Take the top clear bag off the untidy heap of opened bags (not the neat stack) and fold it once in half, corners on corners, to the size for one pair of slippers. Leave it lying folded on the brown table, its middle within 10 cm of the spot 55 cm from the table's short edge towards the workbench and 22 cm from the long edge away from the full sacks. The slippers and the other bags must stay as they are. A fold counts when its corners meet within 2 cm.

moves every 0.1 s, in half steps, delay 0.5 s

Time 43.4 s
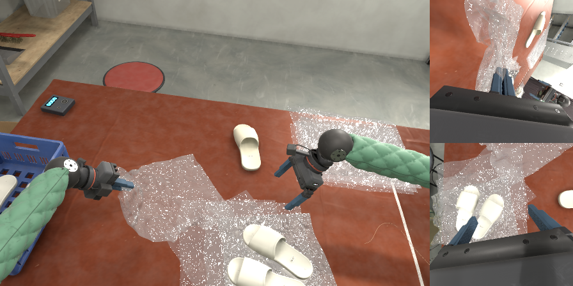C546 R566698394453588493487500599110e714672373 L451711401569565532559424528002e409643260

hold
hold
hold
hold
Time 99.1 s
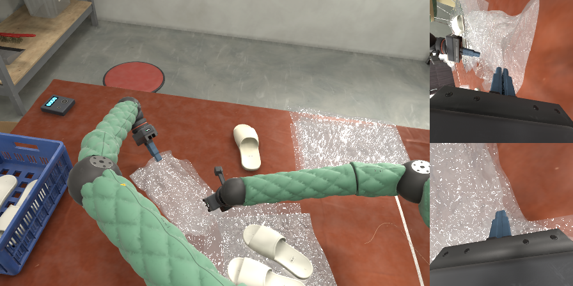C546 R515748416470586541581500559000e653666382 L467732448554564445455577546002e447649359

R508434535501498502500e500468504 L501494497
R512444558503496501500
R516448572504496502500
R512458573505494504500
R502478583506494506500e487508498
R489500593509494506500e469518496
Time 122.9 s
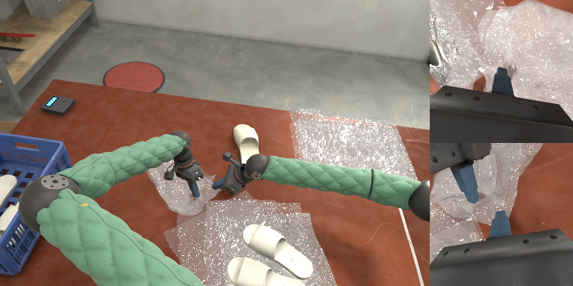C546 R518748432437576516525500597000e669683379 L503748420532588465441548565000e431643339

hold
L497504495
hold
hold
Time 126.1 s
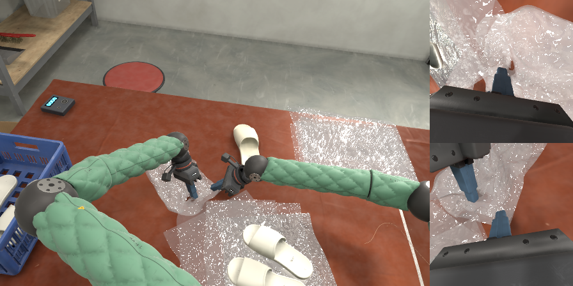C546 R517748431437576516525500597000e669683379 L501748419533588465441548565000e430643337

R502500499
R502502499e487506498
R502504499e487504498 L498488497
L496458500
L492432514501502502500
L482420532505504504500
L473422545508504505500e509474511
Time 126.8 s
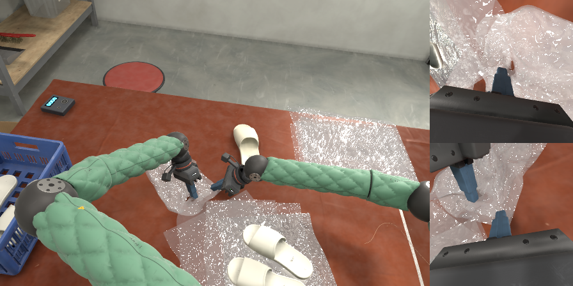C546 R517748431437576516525500597000e669684379 L501748419533588465441548565000e430643337

L471422548509504504500
L466430556510504505500
L455448568513504510500
L448458579515504512500
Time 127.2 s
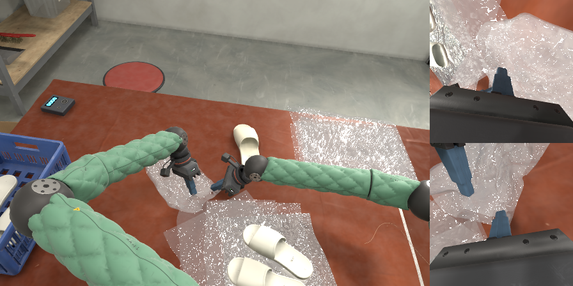C546 R517748431437576516525500597000e669683379 L500740421532588465441547566000e429641336

L443462582516504514500e531484542
L453470564513504510500e525486534
L479484531509502506500
L496496505
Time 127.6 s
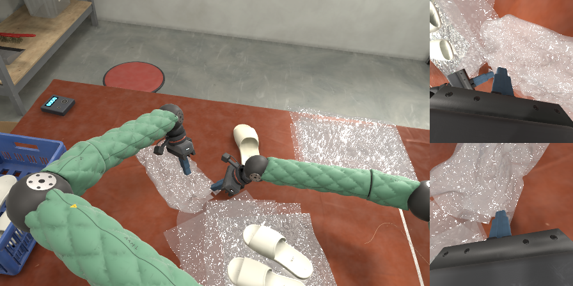C546 R517748431437576516525500597000e669683379 L493725432528591470442541570000e430636336

hold
hold
hold
hold
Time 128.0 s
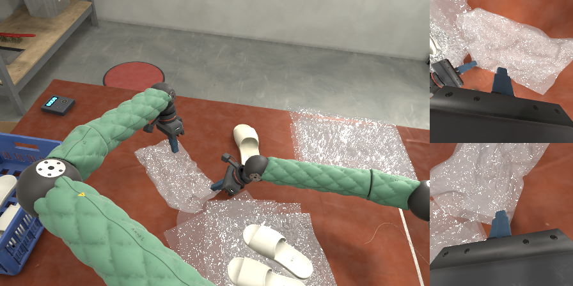C546 R517748431437576515525501597000e669683379 L481717448519596480441528576000e434632342

hold
L505510527502502503500
L507522557506502506500
L510530569507504507500
R502504499 L507528569510504508500e557510566
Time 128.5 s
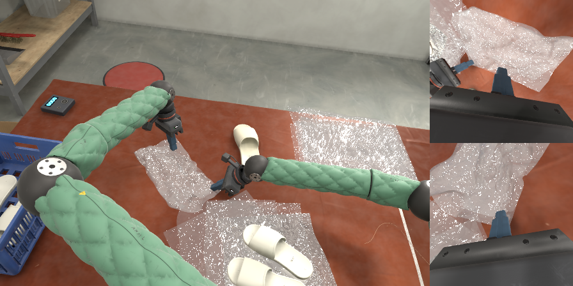C546 R517748431437576516525500597000e669683379 L480717449518597481441526576000e434632342

L508526566510502508500
L508526566510502508500
R502498499 L505538553510502508500
R502492499 L502552541509500506500
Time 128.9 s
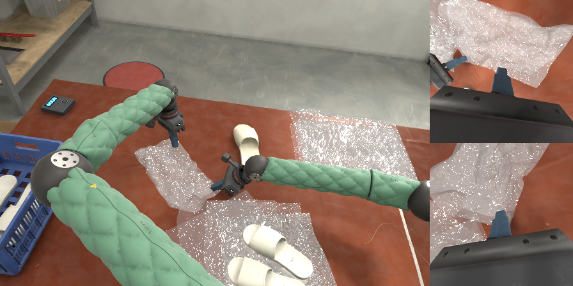C546 R517748431437576516525501597000e669683379 L481720458515597483441523577000e438633347

R499486498 L500558535509500506500e546534544
R498482501 L501558532509500506500
R490484511 L501554521
R481492519 L500554507503500501500
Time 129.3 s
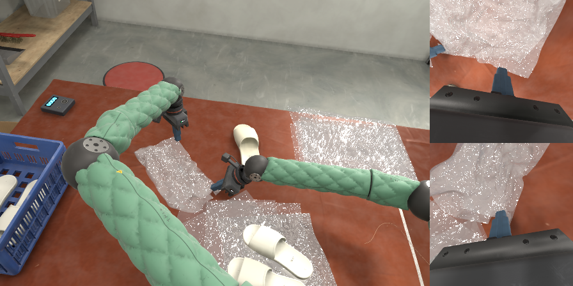C546 R517748431437576516525501597000e669683379 L482728472509599488442515580000e448634359

R483504515 L500544500
R496516505 L501528497
R501512497 L503512498
R502502496 L502508499
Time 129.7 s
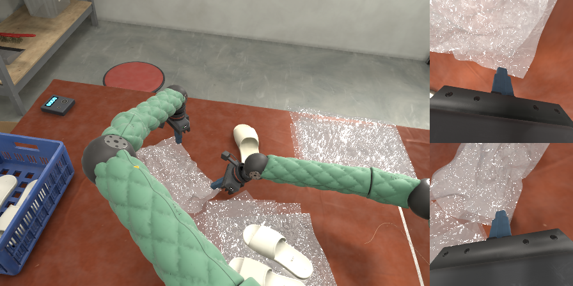C546 R517746432437576516525500597000e669682379 L482741481505600493441508580000e455639366

L496508505500498500500
L490508513500494500500
L484508517500492500500
L484508517500492500500e535522526
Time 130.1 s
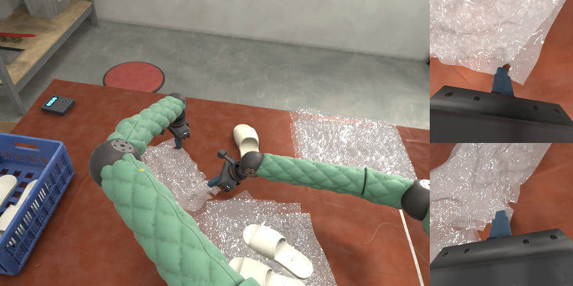C546 R514748434437576516525500597000e665683379 L482749481505600494441508581000e457645368

L482508516500492500500
L482508516500494500500
L489508509501496502500
hold
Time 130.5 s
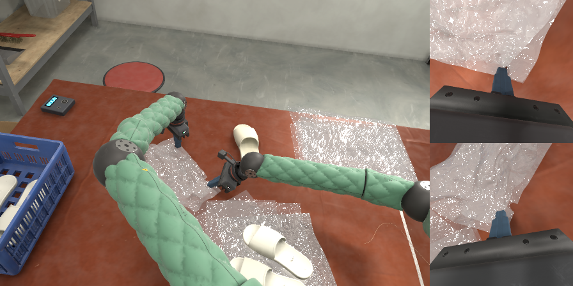C546 R514748434437576516525500597000e664684379 L481749483505600494439507579000e459646369

hold
L496508498
hold
hold
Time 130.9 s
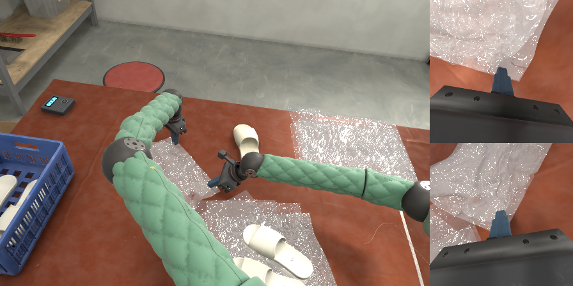C546 R514748434437576516525500597000e664683379 L478749487506600494435508575000e462647372

hold
hold
hold
hold
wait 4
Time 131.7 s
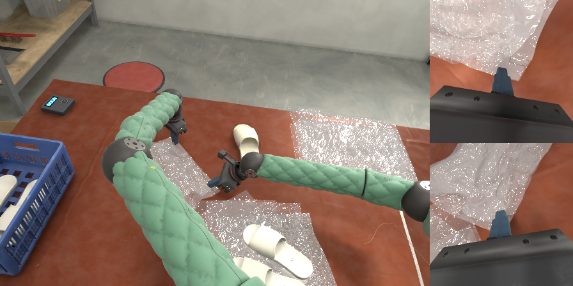C546 R514748434437576516525500597000e664683379 L478749487505600494435508575000e462647372

hold
hold
R501480497
R499460498500500500525e493482507
R491452501
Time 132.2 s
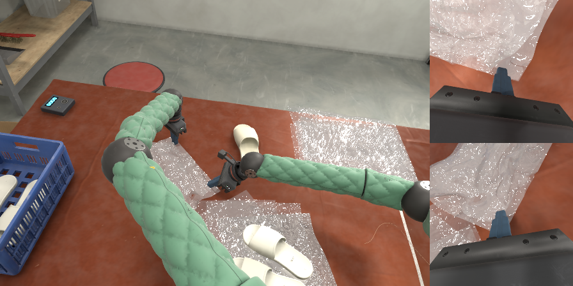C546 R514748434437576516525500597000e664683379 L478749487505600494435508575000e462647372

R482458504500498500540
R477460505500498500540
R479464504500500500521
R488478503
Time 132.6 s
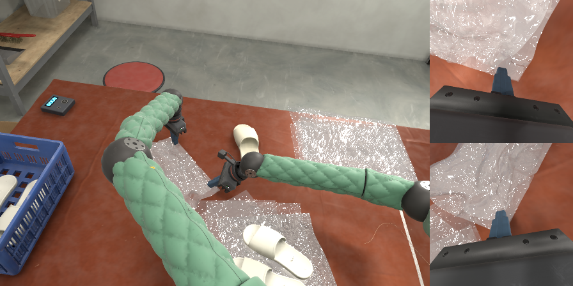C546 R514747434437576516525500597000e664683379 L477749487505600494435508575000e462647372

hold
R501496497
hold
hold
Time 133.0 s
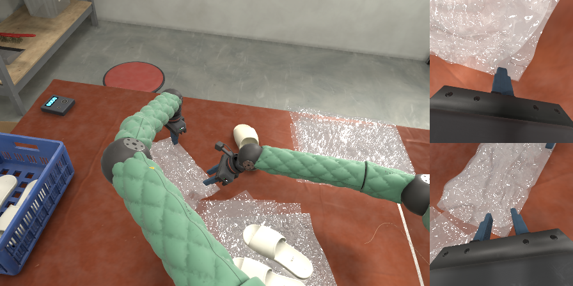C546 R511738435437576515524500597048e662678380 L477749487505600494435507575000e462647372

hold
R504504500500500500483
R509510499500500500466
R509512499
R508512498500500500464
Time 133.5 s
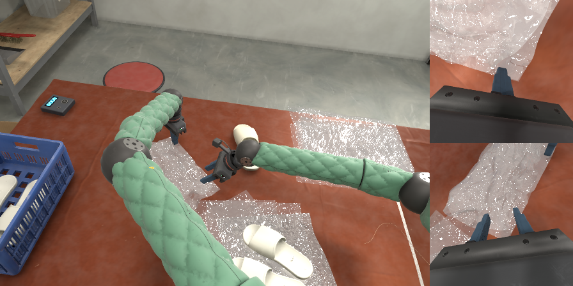C546 R509735436437576515524500597050e660676381 L477749487505600495435507575000e462647372

R509514499
R511516498
R512524497e497518495
R513534494
R510532496
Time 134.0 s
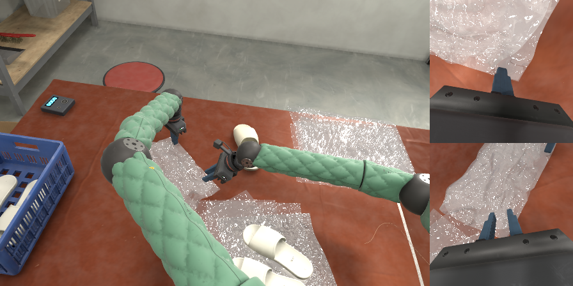C546 R510737436437576515524500597016e661678380 L477749487505600495435507575000e462647372

R505524497
R503514498
R502504496
R508502490
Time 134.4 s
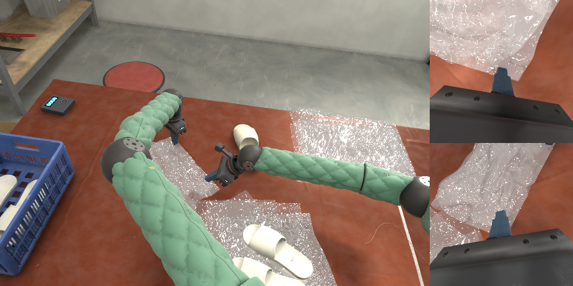C546 R512742436437576515524501597000e662680380 L477749487505600495435507575000e462647372

R517502485
R520502483
R520502483
R521502480
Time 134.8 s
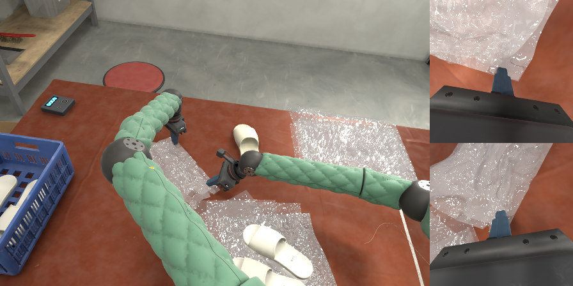C546 R513748436437576515524500597000e663683379 L477749487505600495435507575000e462647372

R519502481e512500500
R512502488
hold
hold
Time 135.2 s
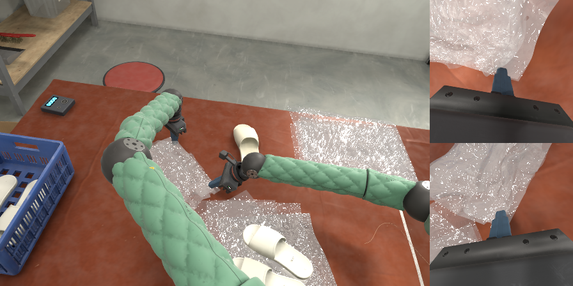C546 R516748433437576516524500597000e666684379 L477749487505600495435507575000e462647372

hold
hold
hold
hold
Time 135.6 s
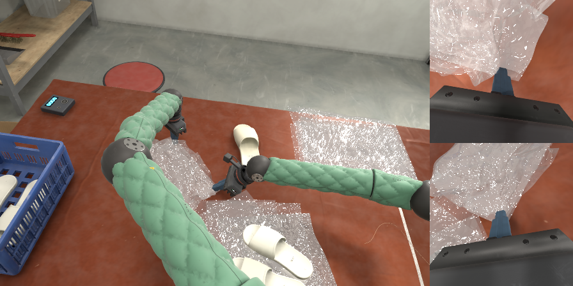C546 R519748430437576516524500597000e670682379 L477749487505600495435507575000e462648372

hold
hold
hold
hold
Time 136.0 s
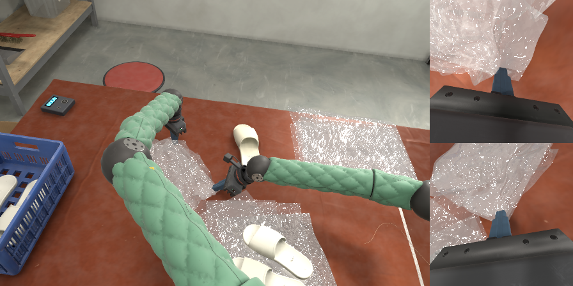C546 R519748430437576515524500597000e670682379 L477749487505600495435507575000e462647372

hold
hold
hold
hold
